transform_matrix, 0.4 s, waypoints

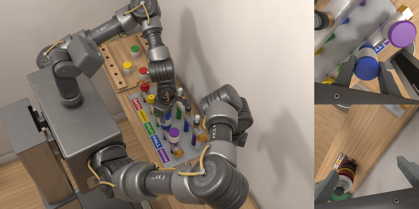R 405 -335 387, 0 0 -100, 76 65 0, 110. L 385 -2 173, 0 0 -100, -88 -47 0, 40. Base. Camera -54 -722 1422, 28 51 -81, 87 -50 -1
right matrix: -0.646 0.763 -0.002 0.405 0.763 0.646 -0.001 -0.335 0.000 -0.002 -1.000 0.387; gripper: 0.110
left matrix: 0.467 -0.884 0.003 0.385 -0.884 -0.467 0.000 -0.002 0.002 -0.003 -1.000 0.173; gripper: 0.040
base: 0.000 0.000 0.000

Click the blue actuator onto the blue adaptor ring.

right matrix: -0.647 0.763 -0.002 0.405 0.763 0.646 -0.002 -0.335 0.000 -0.003 -1.000 0.387
left matrix: 0.467 -0.884 0.003 0.386 -0.884 -0.467 0.000 -0.002 0.002 -0.002 -1.000 0.160; gripper: 0.031
